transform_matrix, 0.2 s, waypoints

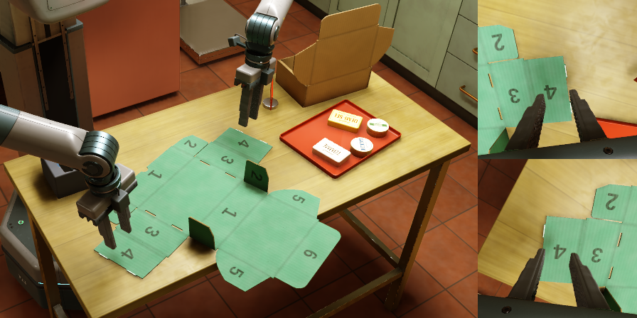R 654 -296 75, -3 13 -99, -20 97 13, 40. L 548 220 75, 3 -12 -99, -20 97 -12, 40. Base. Camera 1473 -833 1148, -50 56 -66, 71 70 6
right matrix: -0.979 -0.200 -0.026 0.654 -0.202 0.971 0.129 -0.296 0.000 0.132 -0.991 0.075; gripper: 0.040
left matrix: -0.980 -0.200 0.025 0.548 -0.201 0.972 -0.121 0.220 0.000 -0.124 -0.992 0.075; gripper: 0.040
base: 0.000 0.000 0.000

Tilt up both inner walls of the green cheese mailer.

right matrix: -0.978 -0.208 -0.029 0.668 -0.210 0.969 0.129 -0.312 0.001 0.132 -0.991 0.034
left matrix: -0.978 -0.208 0.025 0.550 -0.210 0.970 -0.121 0.233 0.001 -0.124 -0.992 0.034
